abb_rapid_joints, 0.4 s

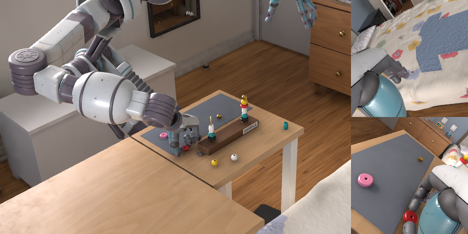R joints 74 87 -46 97 126 -72 -80, 587 -531 0, 1 4 -100, 18 98 5, 10, tips 24 35 133, 26 78 136, 9 54 88. L joints 134 25 -75 105 65 -98 75, 745 -52 268, 0 0 -100, -100 0 0, 119, tips 22 14 152, 30 -130 154, 6 -130 154. Torso joints 289. Camera 1356 -1842 1058, -44 73 -52, 87 48 -7
T_ROB_R: MoveAbsJ [74.2,87.5,-45.7,96.7,126.3,-72.4,-79.7], vmax, fine, tool0;
T_ROB_R: g_MoveTo 10.1;
T_ROB_R: Set_thumb [23.9,35.4,133.0];
T_ROB_R: Set_index [26.2,77.5,135.5];
T_ROB_R: Set_middle [8.9,54.3,88.1];
T_ROB_L: MoveAbsJ [133.7,25.3,-75.0,105.3,65.1,-98.0,74.7], vmax, fine, tool0;
T_ROB_L: g_MoveTo 119.0;
T_ROB_L: Set_thumb [21.5,13.5,151.9];
T_ROB_L: Set_index [29.9,-129.7,153.6];
T_ROB_L: Set_middle [5.8,-130.2,154.5];
Set_torso [288.7];

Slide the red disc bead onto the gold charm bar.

T_ROB_R: MoveAbsJ [75.4,89.9,-43.7,98.7,127.1,-71.7,-73.8], vmax, fine, tool0;
T_ROB_R: g_MoveTo 8.1;
T_ROB_R: Set_thumb [23.9,36.1,132.7];
T_ROB_R: Set_index [26.2,74.7,134.5];
T_ROB_R: Set_middle [8.9,54.3,88.2];
T_ROB_L: MoveAbsJ [133.7,25.4,-75.0,105.3,65.1,-98.1,74.7], vmax, fine, tool0;
